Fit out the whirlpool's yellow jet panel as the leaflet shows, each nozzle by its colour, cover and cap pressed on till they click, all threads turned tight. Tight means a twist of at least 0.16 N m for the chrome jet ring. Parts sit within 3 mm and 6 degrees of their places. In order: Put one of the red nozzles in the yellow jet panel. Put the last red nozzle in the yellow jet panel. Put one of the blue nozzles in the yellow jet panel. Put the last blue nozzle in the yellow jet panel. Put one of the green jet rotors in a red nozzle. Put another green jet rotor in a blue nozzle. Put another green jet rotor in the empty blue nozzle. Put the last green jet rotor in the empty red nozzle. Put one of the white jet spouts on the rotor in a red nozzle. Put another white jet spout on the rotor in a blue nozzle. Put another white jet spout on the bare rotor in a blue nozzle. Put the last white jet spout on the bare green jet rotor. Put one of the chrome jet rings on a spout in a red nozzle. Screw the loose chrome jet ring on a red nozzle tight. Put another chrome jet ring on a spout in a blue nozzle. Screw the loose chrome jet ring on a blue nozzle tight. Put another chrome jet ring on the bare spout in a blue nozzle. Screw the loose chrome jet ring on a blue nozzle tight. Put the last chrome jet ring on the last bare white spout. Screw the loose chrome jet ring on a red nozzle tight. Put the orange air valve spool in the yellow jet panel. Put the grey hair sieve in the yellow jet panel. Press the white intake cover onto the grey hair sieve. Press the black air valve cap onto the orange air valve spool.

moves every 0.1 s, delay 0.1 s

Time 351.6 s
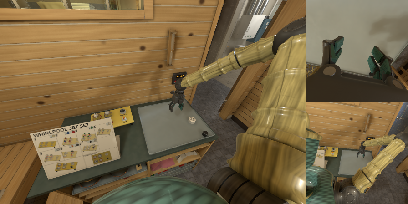C540 R554649406499600500596500528079e623513340 E478540

R553502494e537510473
R551506494
R547514495
R540521496e520515488
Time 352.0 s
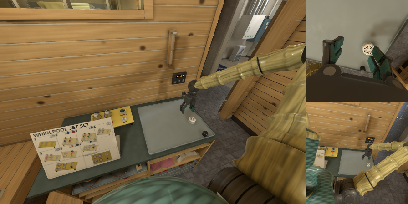C540 R576651403499600500596501528079e637518329 E478540

R530527497500500499500
R521529498
R512524498
R505515499e502509504
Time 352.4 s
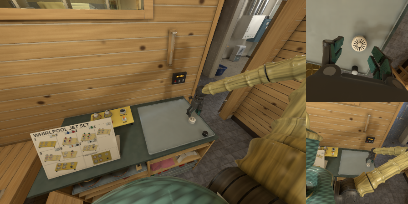C540 R588662401500600500596500528079e641525329 E478540

R501506499e502506502
Re500501501
R499499500
hold
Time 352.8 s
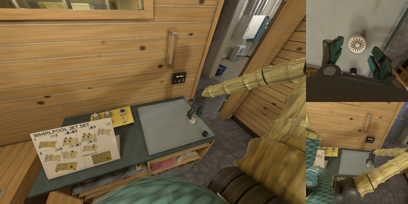C540 R589665401500600500596500528079e642526329 E478540

hold
hold
hold
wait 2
R499503500
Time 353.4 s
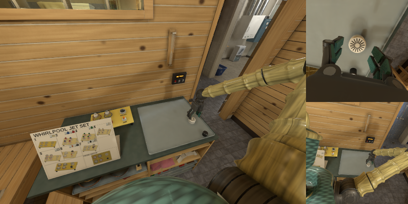C540 R589665401500600500596500528079e642526329 E478540

R499508500
R500515500
R500520500
R500520500e499513508
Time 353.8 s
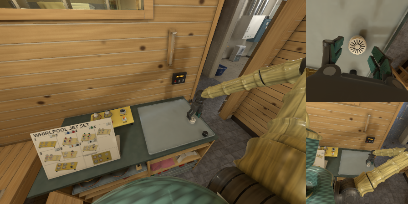C540 R589670402500600500596500528079e640529333 E478540

R500517500
R500512500
R499506500
hold
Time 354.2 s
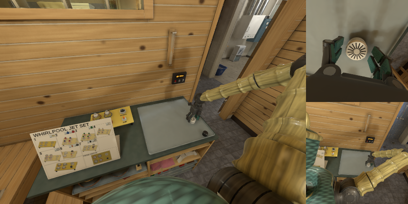C540 R589677402500600500596500528079e640532335 E478540

hold
R500499499500500500460
R500500499500500500460
R500500500500500500460
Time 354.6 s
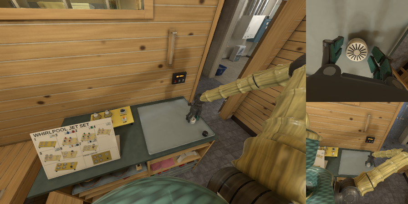C540 R589677402500600500596500528071e640532335 E478540

R499499500500500500460
R499499500500500500490
R499500499500500500490
R500500499500500500490
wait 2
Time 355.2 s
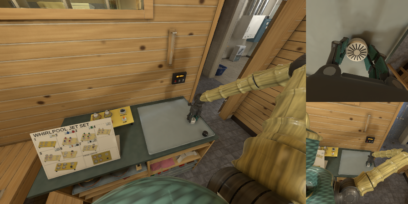C540 R589677402500600500596500528056e640532335 E478540

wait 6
R499494499
R499486499
R498473500e505488488
R496463500e505482484
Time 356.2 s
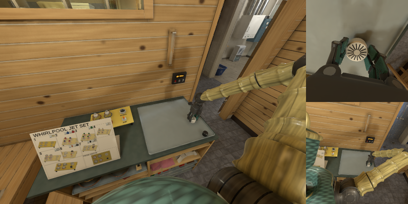C540 R589673401500600500596500528056e640530334 E478540

R489456500e500478486
R482454501e495475489
R471459503e488478498
R463469504e482482508
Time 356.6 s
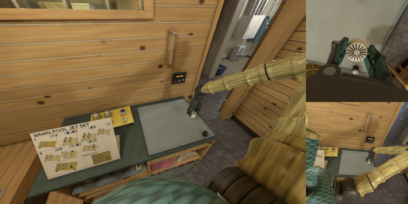C540 R582653403500600500596500528056e639519328 E478540

R455480506e474485518
R450488506e469487523
R445494506e464490527
R444497506e462492528
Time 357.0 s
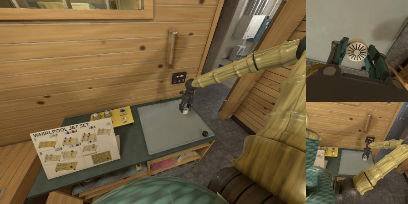C540 R564647405501600500596499528056e629514334 E478540

R443498506e460493528
R444499507e459494526
R444499507e457496525
R444499507e457497523
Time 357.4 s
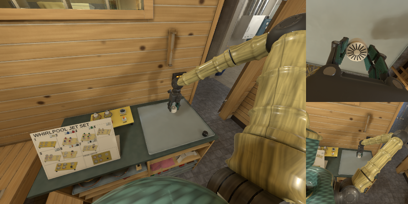C540 R537647408501600500596499528056e607510349 E478540

R444499506e457498521
R444499507e456499520
R444499507e456501518
R444499507e456502517
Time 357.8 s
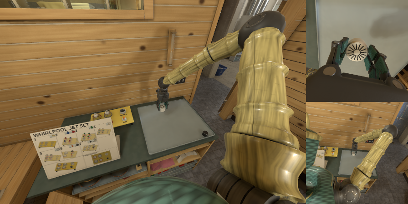C540 R513647411500600500596500528056e587509358 E478540

R445499507e457504516
R445498508e457504514
R445499508e456506512
R445499507e456507511
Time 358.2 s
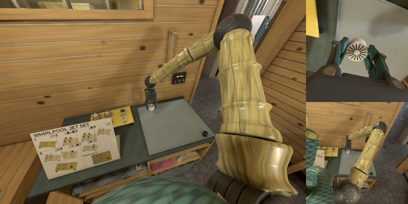C540 R492647413500600500596500528056e572511363 E478540

R444499507e456509510
R445499507e456509508
R444500507e456511507
R444499508e456513506
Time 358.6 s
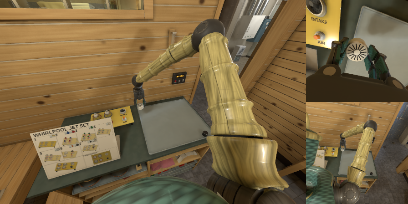C540 R465647417500600500596500528056e548515368 E478540

R444499507e456514505
R445500507e457516504
R448503506e458518503
R452508506501500500500e460520502
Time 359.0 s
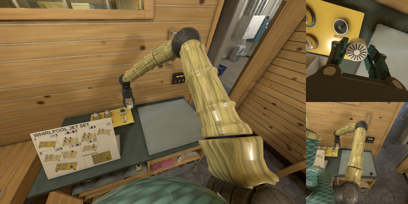C540 R441647419500600500596500528056e529522370 E478540

R461514505e466521502
R470516504
R482515503
R491511502
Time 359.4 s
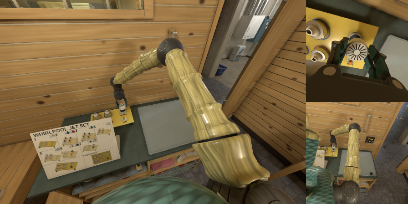C540 R428654421500600500596500528056e517531371 E478540

hold
R500502500
hold
hold
hold
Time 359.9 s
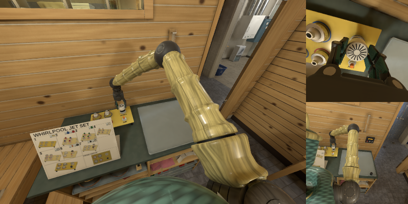C540 R427655421500600500596500528056e516532371 E478540

hold
R501499500
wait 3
R500501500
R499503500
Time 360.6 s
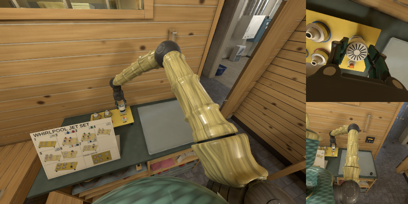C540 R427655421500600500596500528056e516532371 E478540

R499506500
R499509500
R500511501
R500511500
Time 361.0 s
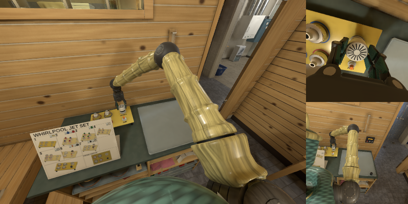C540 R427659421500600500596500528056e515534371 E478540

R500511500
R500510500
R499509500
R500507500
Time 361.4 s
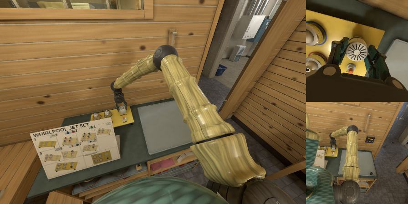C540 R427663422500600500596500528056e514537372 E478540

R500505500
R500503500e502504502
R500502500
hold
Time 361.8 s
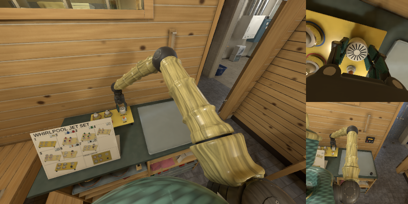C540 R427665422500600500596500528056e514538373 E478540

hold
R500503500
R500506500
R500509500
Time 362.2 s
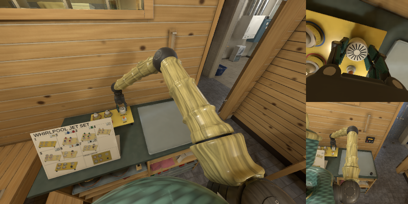C540 R427665422500600500596500528056e514538373 E478540

R500512500
R500513500
R500511500
R500506500
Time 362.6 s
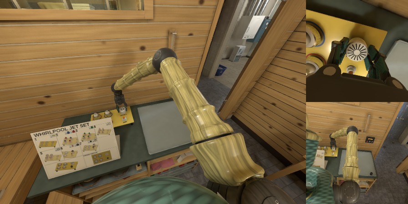C540 R427666422500600500596500528056e513539373 E478540

R500501500
R500498500
R500495500
hold
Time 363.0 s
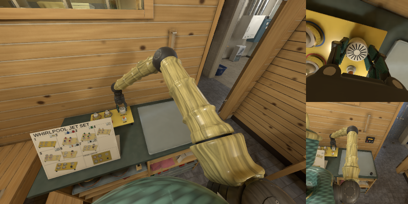C540 R427665421500600500596500528056e514538372 E478540

hold
R500497500500500500522
R500499500
hold
hold
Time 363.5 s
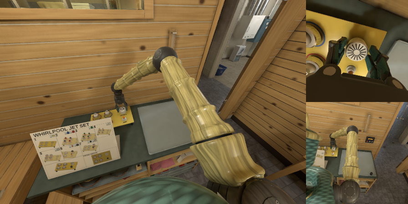C540 R427665422500600501596500528079e514538372 E478540

hold
hold
hold
hold
hold
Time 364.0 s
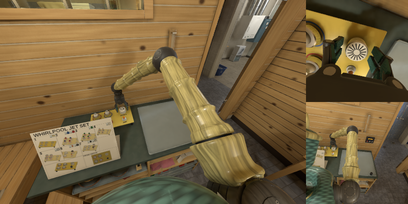C540 R427665422500600500596500528079e514538372 E478540

hold
hold
R499500499
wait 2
R500500500
hold
R500497500
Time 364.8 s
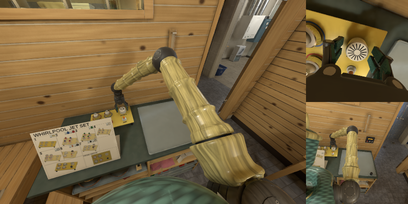C540 R427665422500600500596500528079e513538372 E478540

R500491500
R502482499e508490499
R506472497
R514468495
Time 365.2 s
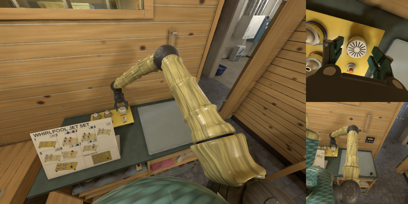C540 R428660421500600500596500528079e515536372 E478540

R524470492
R534477489499500500479
R543486487e539476497
R548494485e541479497
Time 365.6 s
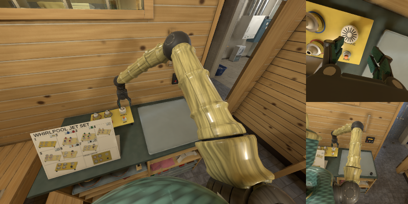C540 R442649417499600500596500528059e529521369 E478540

R551498484e541481496
R552499483e542482494
R553500483e542484493
R553500483e541485492
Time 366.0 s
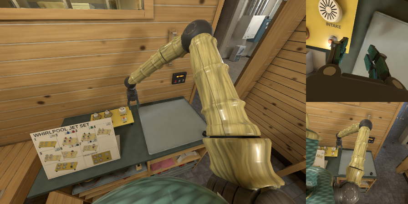C540 R464648410499600500596501528058e547513367 E478540

R553501484e541486491
R553501483e541487490
R553500483e541488488
R552500483e540489487
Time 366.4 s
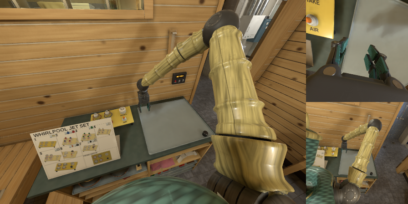C540 R487648403499600500596501528058e565507362 E478540

R552500484e541491486
R552500484e542492484
R552500484e542493483
R552500484e542494481
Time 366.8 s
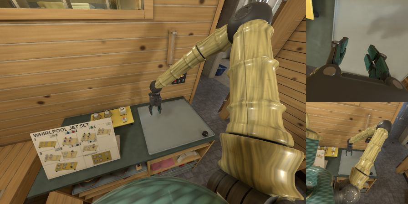C540 R509648396499600500596501528058e584503355 E478540

R552500484e542495480
R553501483e543497478
R553500483500500499500e543498476
R552500484e543499474
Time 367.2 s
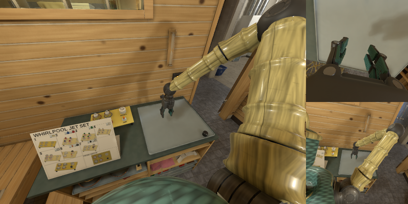C540 R532648389499600500596501528058e603502345 E478540

R552500484e542500472
R552500484e541501470
R552500484e540501468
R553500484e538501466
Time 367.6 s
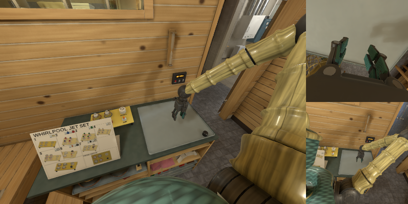C540 R555648382499600500596501528058e622503332 E478540

R552500484e535501465
R552500484e521491467
R552501484e498474474
R552502484e481465482
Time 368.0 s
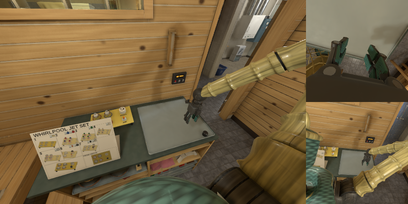C540 R577649375499600500596501528058e631499318 E478540

R551503485e476468488
R549509486e476476498
R544518487e475486511
R535526491e474496524
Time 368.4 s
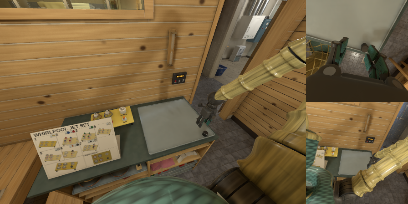C540 R598653369499600500596500528058e623490317 E478540

R525530494e477505531
R515526496e486510527
R507519497e492510519
R503511498e495506512
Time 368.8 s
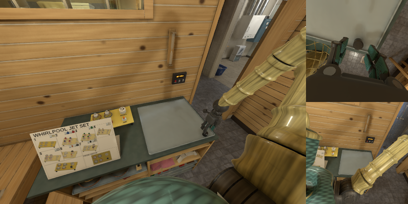C540 R605663367500600500596500528058e618492325 E478540

R501504499e497502506
R499500499500500500500e498500502
hold
hold
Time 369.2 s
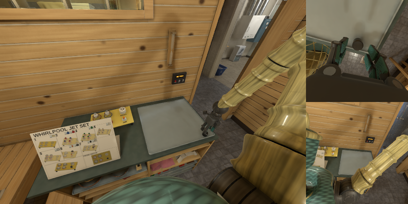C540 R606665367500600500596500528058e617494328 E478540

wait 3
R499499500
hold
hold
R500503500
R500507500
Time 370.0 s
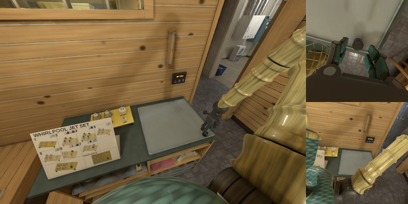C540 R606666367500600500596500528058e617494329 E478540

R501513500
R501518501
R501519501
R500516500
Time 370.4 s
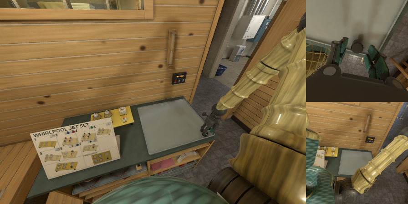C540 R606673367500600500596500528058e615499335 E478540

R500510499
R500505499
hold
hold
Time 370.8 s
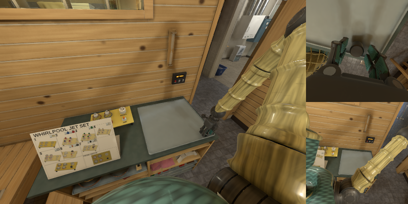C540 R606676367500600500596500528058e614501338 E478540

R499500500500500500460
R499500500500500500460
R500499500500500500460
R500499499500500500460
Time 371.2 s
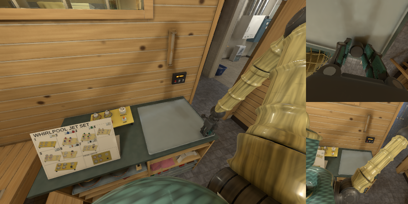C540 R606676367500600500596500528035e614501338 E478540

R500500499500500500490
R499500500500500500490
R499499500500500500490
hold
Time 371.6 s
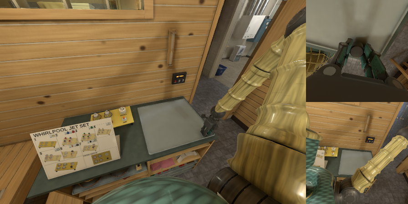C540 R606676367500600500596500528035e614501338 E478540

hold
hold
hold
R500494500
R499486500
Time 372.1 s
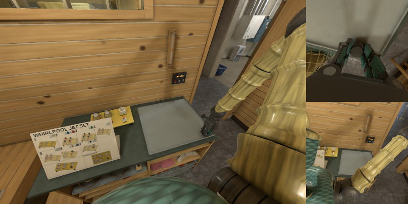C540 R606676367500600500596500528035e614501337 E478540

R498474499
R495463499e508475468
R489456501e506472464
R482455503e500473467
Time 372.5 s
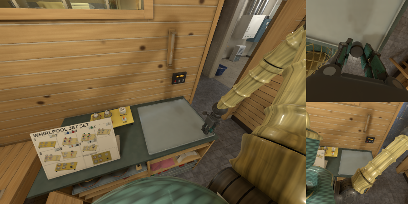C540 R605666367500600500596500528035e616494328 E478540

R472462505e490476478
R463471507e482481492
R455481508e474485505
R450488508500500500500e469489513
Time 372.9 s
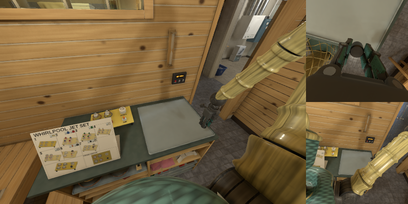C540 R592648370500600500596500528035e608482321 E478540

R447494509e465494519
R445498510e463497521
R444499510e462499522
R444499510e462499520
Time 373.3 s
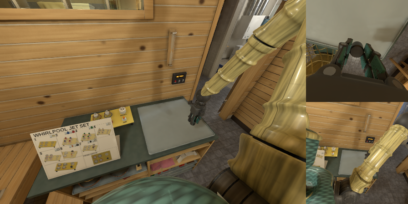C540 R569646374501600500596499528035e591479329 E478540

R445499510e462500518
R445500509e463502517
R445500510e464503515
R445499511e464503514
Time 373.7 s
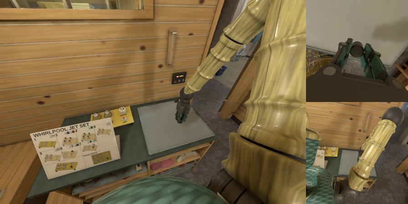C540 R546646378501600500596499528035e573479337 E478540

R445499510e465504513
R445499510e465505512
R445500510e466507511
R445500510e466508510
